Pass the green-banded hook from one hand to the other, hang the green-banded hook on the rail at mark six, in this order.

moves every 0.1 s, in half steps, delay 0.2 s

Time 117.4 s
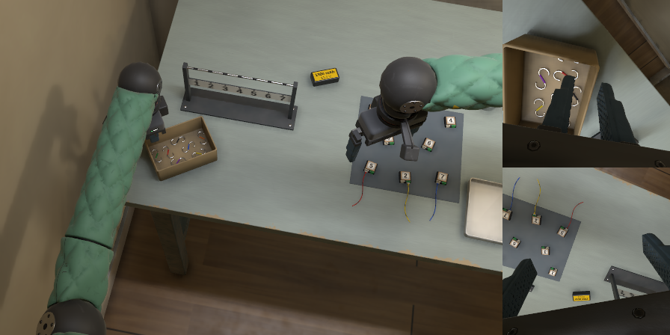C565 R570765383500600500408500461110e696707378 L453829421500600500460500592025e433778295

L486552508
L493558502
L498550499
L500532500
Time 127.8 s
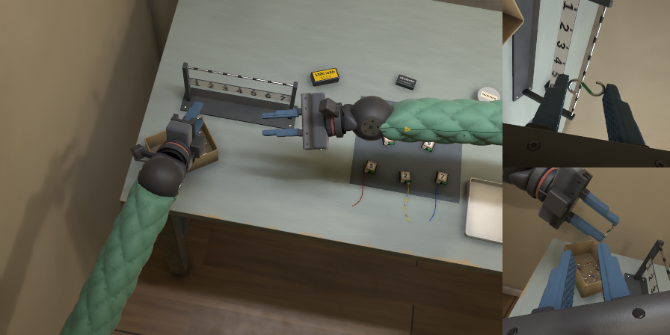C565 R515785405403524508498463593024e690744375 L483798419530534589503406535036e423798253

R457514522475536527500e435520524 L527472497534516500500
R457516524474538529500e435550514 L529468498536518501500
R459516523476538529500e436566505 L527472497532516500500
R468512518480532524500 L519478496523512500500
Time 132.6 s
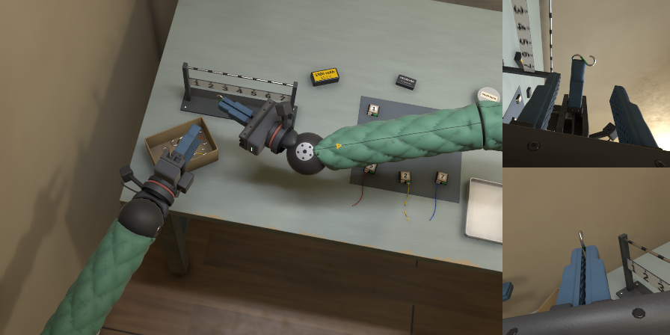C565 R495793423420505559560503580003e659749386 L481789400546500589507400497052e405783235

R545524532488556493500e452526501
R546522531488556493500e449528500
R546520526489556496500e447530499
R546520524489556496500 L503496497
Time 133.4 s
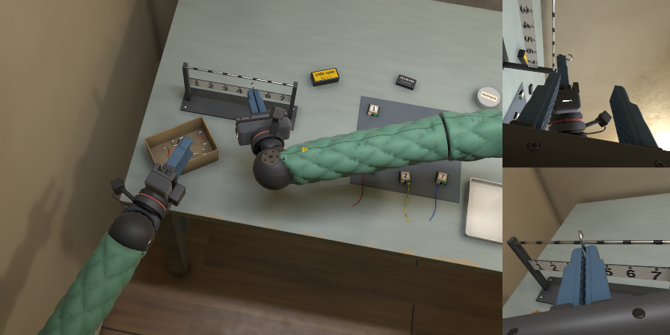C565 R512803436486524596599504514003e643758386 L478790395546500589506400496052e403781230

R525508507494526498500
R512502502498512499500
R505498498
hold
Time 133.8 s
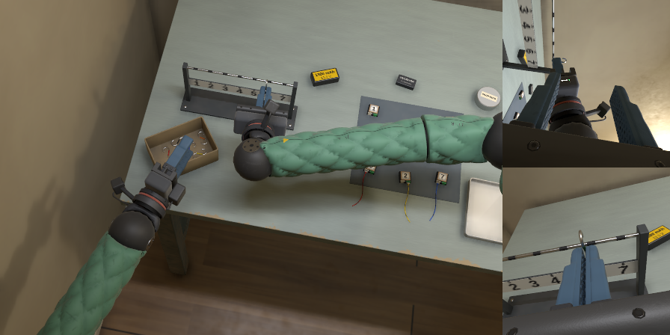C565 R519806439514531594599501485003e636763385 L478790395547500589506400496052e403781231

hold
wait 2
R502498501
R504498501
R504498500
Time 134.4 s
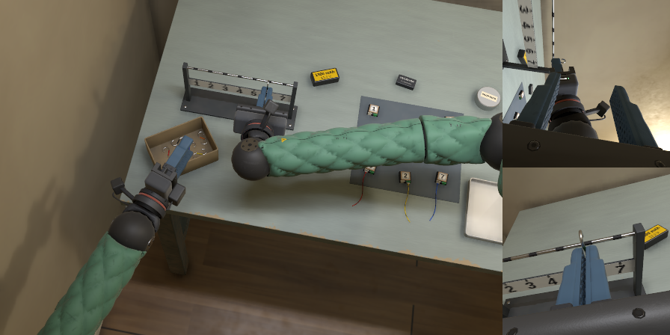C565 R520807439516531594599501484002e635764384 L478790395547500589506400496052e403781230

hold
hold
hold
R502500501500502500500
R504502506
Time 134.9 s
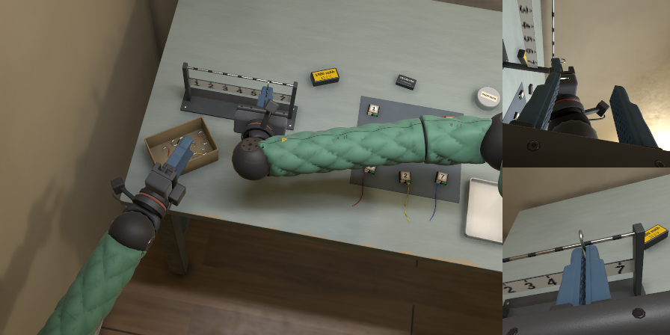C565 R520807439516531594599501484002e635764384 L478790395547500589506400496052e403781231

R505504508
R505504508
R504504506500502500500
R504504506
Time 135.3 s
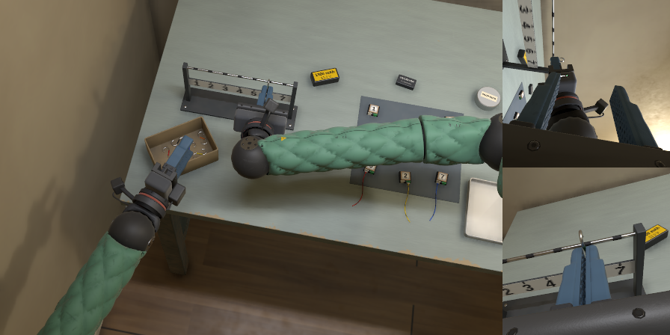C565 R520808440516531594598500483002e635764384 L478790395547500589506400496052e403781231

R504504506
R505506508
R505506508
R504506506
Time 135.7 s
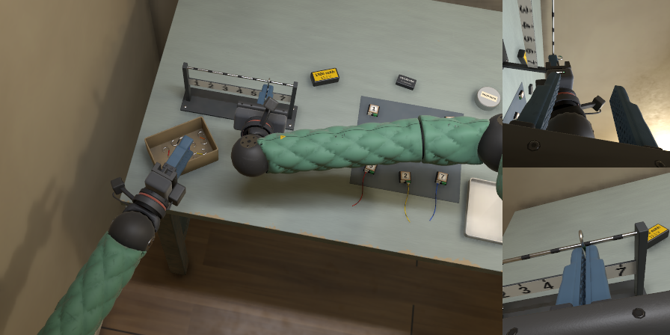C565 R520809442517531594598500482002e634764384 L478790395547500589506400496052e403781231

R503506503498500499500
R503506503
R503506503500500500500
R504506501
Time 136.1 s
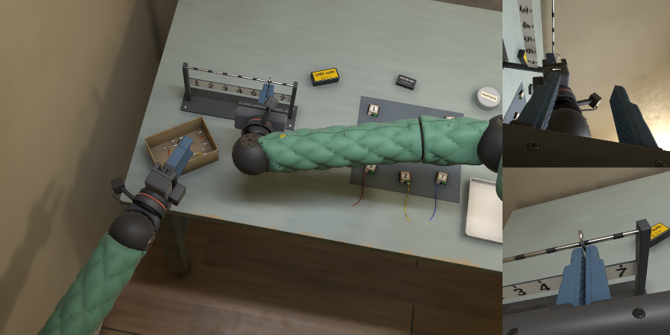C565 R521811444518531593598500482002e634765384 L478790395547500589506400496052e403781230

R504506501
R504506501
R503504499
hold
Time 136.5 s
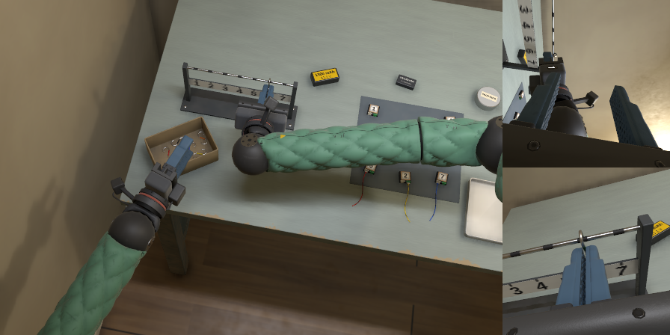C565 R521813444518531593598500482002e634766383 L478790395547500589506400496052e403781230

hold
R503496499500500500516
hold
hold
hold
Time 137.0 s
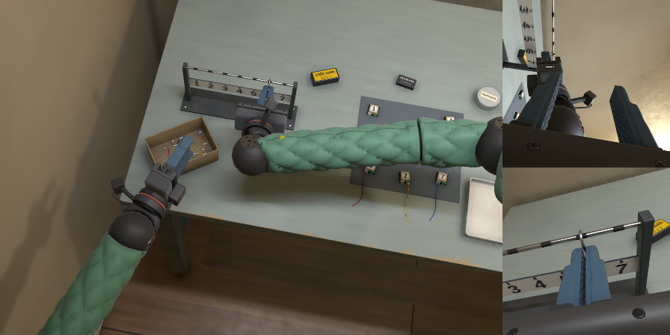C565 R521814444518531593598500482003e634766383 L478790395547500589506400496052e403781230

R503498499500500500512
hold
R501496496
R501492487
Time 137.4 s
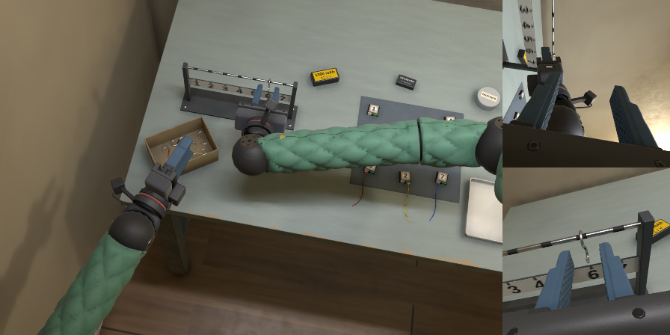C565 R521814445518531593598500482031e634766383 L478790395547500589506400496052e403781230

R500490477
R506484457e496500500
R513478439e503500499
R520474426e512504496
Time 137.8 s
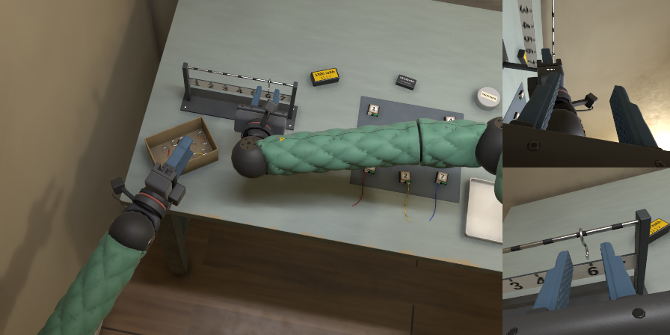C565 R521813442518531593598499482031e634766383 L478790395547500589506400496052e403781230

R525474418e515506495
R524476426
R519482445
R512490468
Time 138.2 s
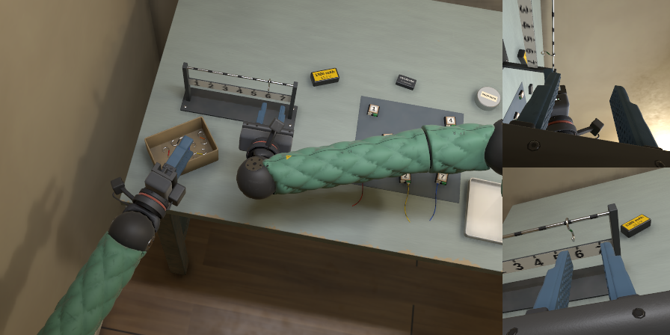C565 R524809427517531593598500482031e638766383 L478790395547500588506400496052e403781230

hold
hold
hold
R503496497
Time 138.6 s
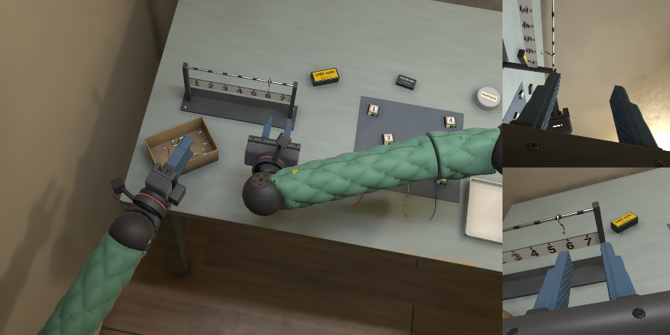C565 R526806419517531593598500482031e640767382 L478790395547500589506400496052e403781231

hold
hold
hold
hold
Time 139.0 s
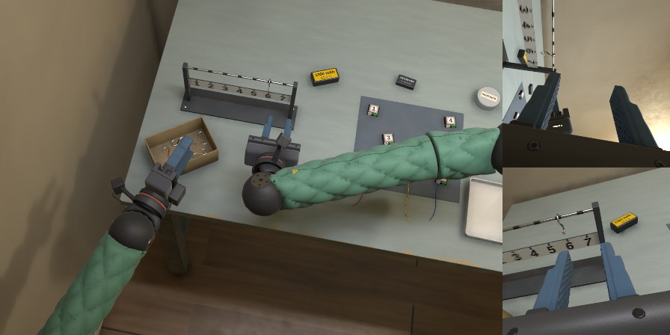C565 R526806419518531593598499482031e640767382 L478790395547500589506400496052e403781231

hold
hold
hold
hold
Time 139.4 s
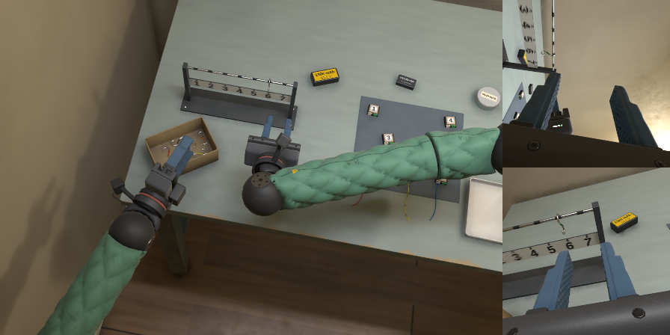C565 R526806419518531593598499482031e640767382 L478790395547500589506400496052e403781231

hold
hold
hold
hold
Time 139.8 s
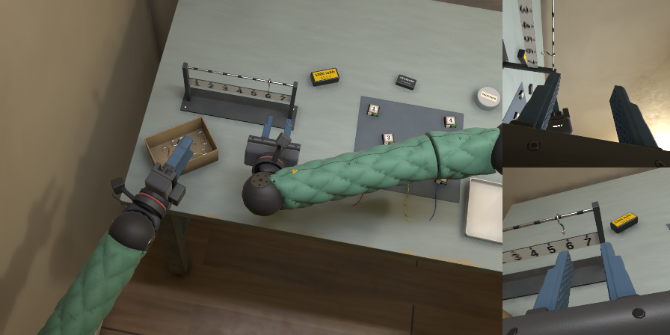C565 R526806419518531593598499482031e640767382 L478790395547500589506400496052e403781231

done
